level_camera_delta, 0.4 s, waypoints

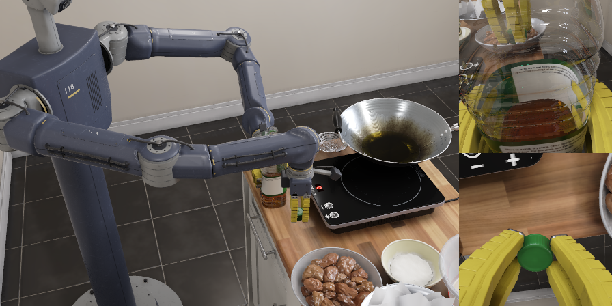R 136 1088 1105, 0 100 0, -3 0 -100, 24. L 79 1096 1256, 16 24 -96, -99 0 -17, 72. Camera 2097, -3 62 79, 100 5 0

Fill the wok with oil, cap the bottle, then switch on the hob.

R497408508500413500476 L500500500500500500491
